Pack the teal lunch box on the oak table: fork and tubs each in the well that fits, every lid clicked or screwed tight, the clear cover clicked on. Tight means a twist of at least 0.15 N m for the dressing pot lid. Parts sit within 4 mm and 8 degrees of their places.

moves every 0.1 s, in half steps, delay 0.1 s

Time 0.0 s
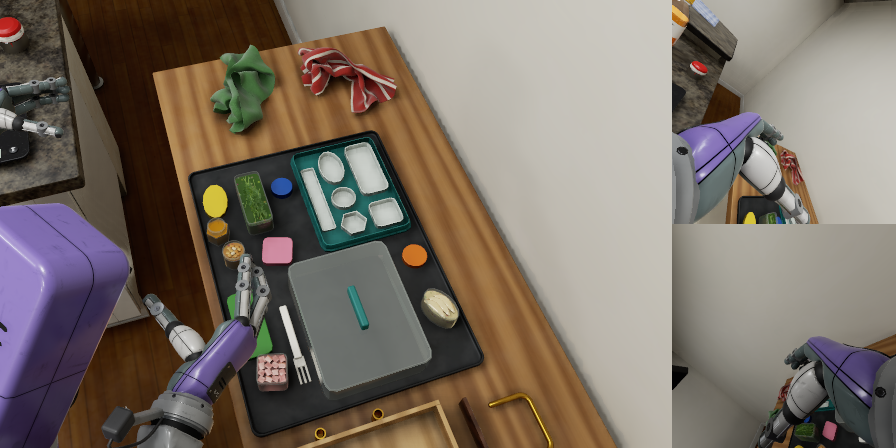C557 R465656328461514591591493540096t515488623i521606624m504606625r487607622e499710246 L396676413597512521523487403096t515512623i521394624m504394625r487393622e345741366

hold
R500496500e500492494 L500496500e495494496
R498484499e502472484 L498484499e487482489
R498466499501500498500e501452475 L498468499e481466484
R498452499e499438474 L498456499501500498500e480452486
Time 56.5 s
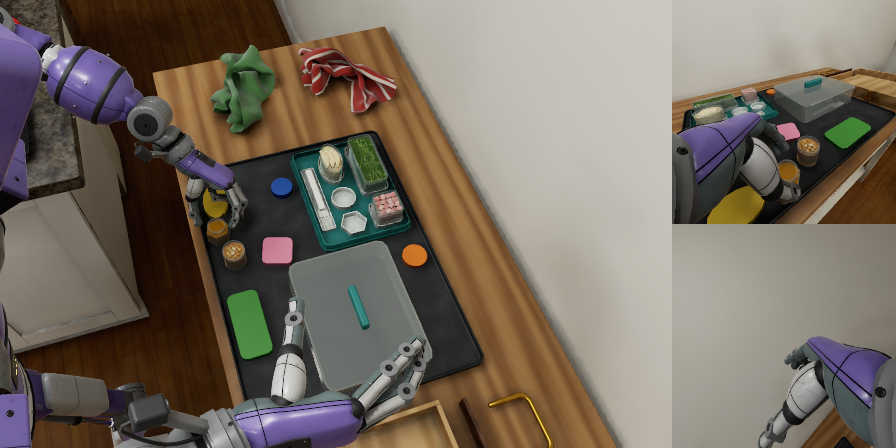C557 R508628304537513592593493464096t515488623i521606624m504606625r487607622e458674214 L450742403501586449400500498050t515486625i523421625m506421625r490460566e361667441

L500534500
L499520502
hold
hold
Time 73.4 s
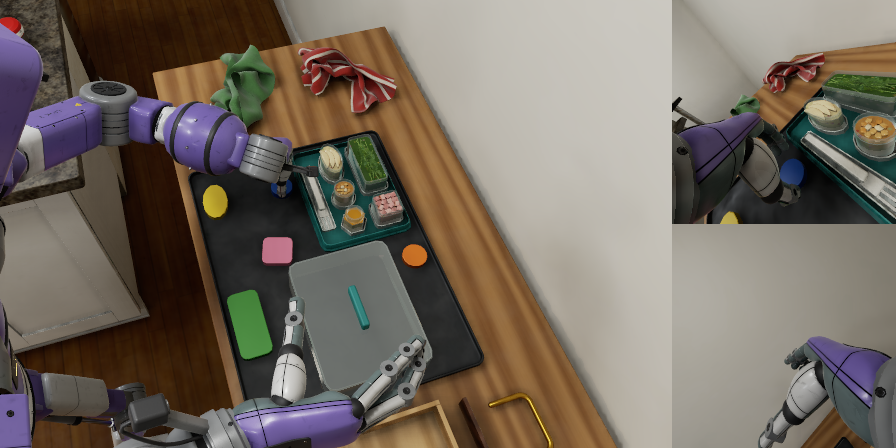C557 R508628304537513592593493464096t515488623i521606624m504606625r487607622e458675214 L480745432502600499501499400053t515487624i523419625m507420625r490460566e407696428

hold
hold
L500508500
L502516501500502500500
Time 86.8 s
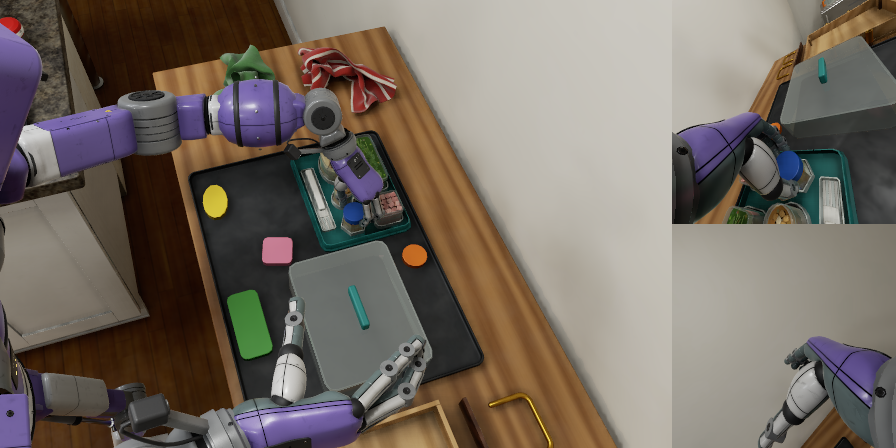C557 R508628304537513592593493464096t515488623i521606624m504606625r487607622e458674214 L517741411500600500423500564040t515482625i524426626m506427625r490457556e428689418

Lt500502500i500497500m500497500
Lt500505500i500496500m500495500r500501503
Lt500503500r500501505
Lr500501505
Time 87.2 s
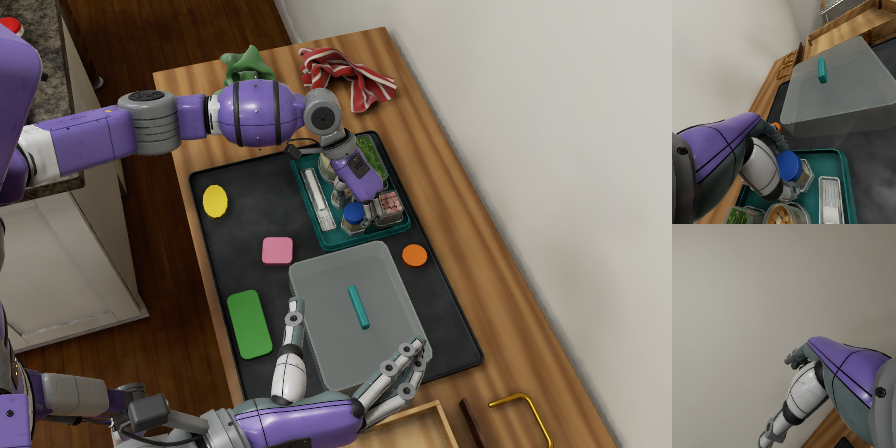C557 R508628304537513592593493464096t515488623i521606624m504606625r487607622e458674214 L517742411500600500423500564048t515485625i524422626m506422625r490458557e428689418

Lr500501506
L500500500500486500500r500501505
L500500500500460500500r500501504e468504528
L498502499500434500500e453514531
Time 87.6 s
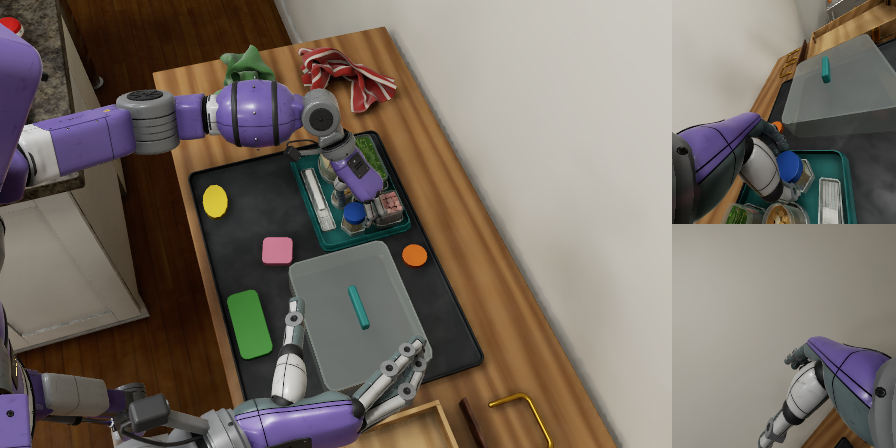C557 R508628304537513592593493464096t515488623i521606624m504606625r487607622e458674214 L517741411500600500416500554050t515486625i524421626m506420625r490459565e426690420

L497502497500416500500e456538513
L500498496500406500500e469554490
L501500498500398500500
L502500501500394500500
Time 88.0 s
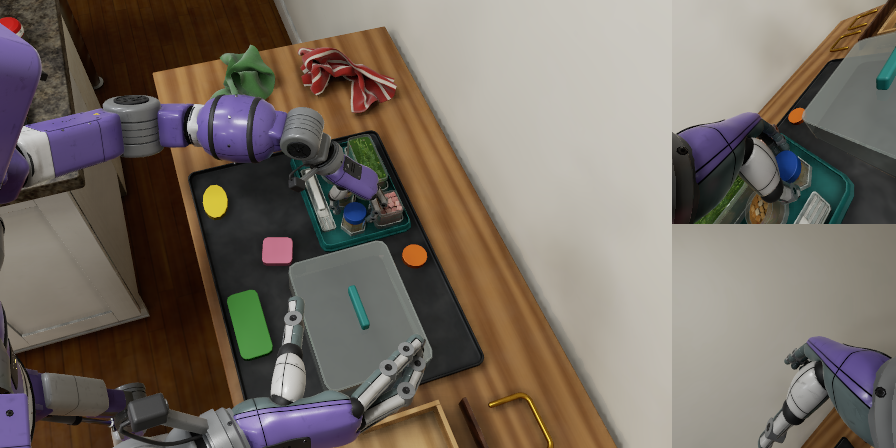C557 R508628304537513592593493464096t515488623i521606624m504606625r487607622e458674214 L517741410499600500400499503050t515486625i524421626m506420625r490460566e419696422

L502500501500392500500
L502500501502392501500
L501500498502394501500
L501500498502398501500
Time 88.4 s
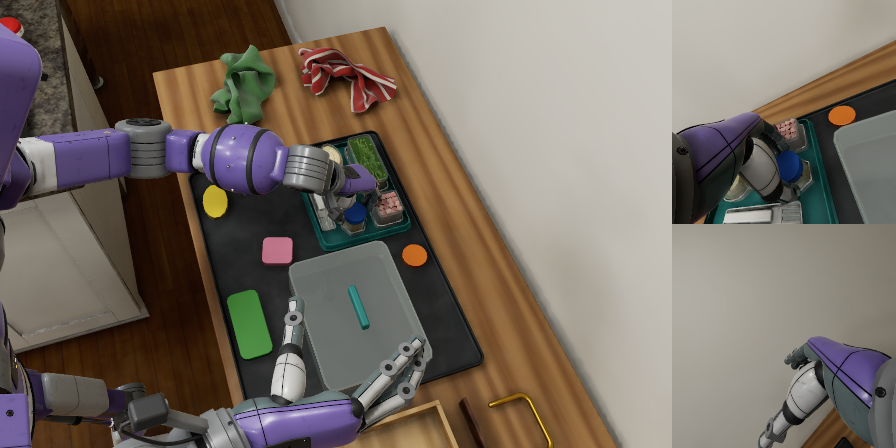C557 R508628304537513592593493464096t515488623i521606624m504606625r487607622e458674214 L517741411500600499426500433050t515486625i524421626m506420625r490460566e424701414

L501500498501404503500
L499500497501422503500
L499502497501454503500
L498502499
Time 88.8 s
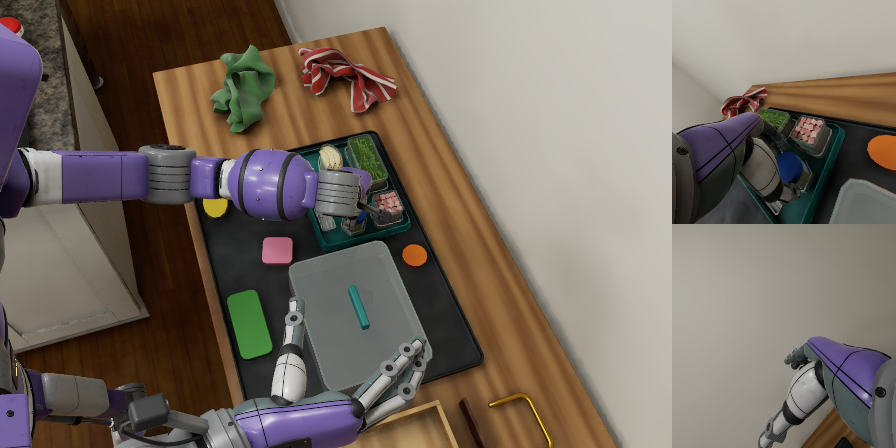C557 R508628304537513592593493464096t515488623i521606624m504606625r487607622e458674214 L517741411501600499480499402050t515486625i524421626m506420625r490460566e437700399

L498500499501498503500
Lt500496500i500504500m501504500
Lt500495500i500505500m501505500
Lt500495500i500505500m500505500
